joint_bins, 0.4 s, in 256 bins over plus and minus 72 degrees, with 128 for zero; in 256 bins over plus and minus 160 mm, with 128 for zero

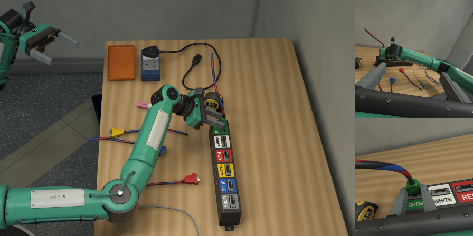R joints 83 35 -77 72 -154 77 -106, 868 -359 116, 70 -48 -53, -57 -82 -1, 27. L joints 54 19 -20 123 -106 66 11, 530 12 324, 33 -94 -7, -93 -34 16, 110. Torso joints 516. Camera 27 -1163 1429, 42 51 -75, 79 -62 2

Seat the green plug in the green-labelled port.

129 127 129 125 132 130 125 0 128 128 128 128 128 128 128 255 128
